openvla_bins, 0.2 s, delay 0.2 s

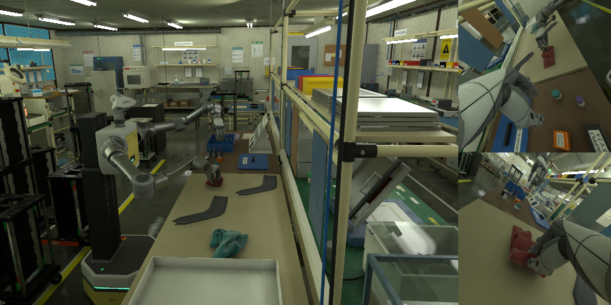R -91 171 2071, 16 81 56, 38 -57 73, 4, tips 16 36 134, 26 54 136, 5 57 137, -11 53 132. L -80 -100 2475, 1 96 27, -32 -25 91, 44, tips 14 -21 134, 25 -81 135, 6 -81 135, -11 -82 131. Base. Camera 1560, -1 -96 -27

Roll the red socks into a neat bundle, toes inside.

130 111 136 102 120 136 0 128 129 127 128 128 128 128 128 128 128 128 128 128 128 128 128 128 128 110 128 128 128 128 128 128 128 128 128 128 128 128 128 128 128
